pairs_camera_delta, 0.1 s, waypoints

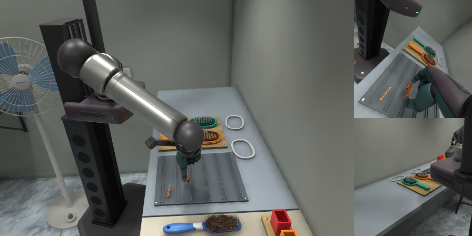R 24 171 854, 3 88 48, 2 -48 88, 27, tips 15 17 125, 15 76 126, 6 43 72, -10 40 64, -21 39 58. Base. Camera 647, -6 -87 -49

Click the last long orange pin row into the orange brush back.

position x=+13 y=-26 z=+26 rotation rx=+0.7 ry=+0.7 rz=-1.3 grip=-3 thumb thumb_x=+0 thumb_y=+1 thumb_z=+0 index index_x=+0 index_y=-2 index_z=+0 middle middle_x=+0 middle_y=+0 middle_z=+1 ring ring_x=+0 ring_y=+0 ring_z=+0 little little_x=+0 little_y=+0 little_z=+2 | base forward=+0 left=+0 turn_left=+0.0
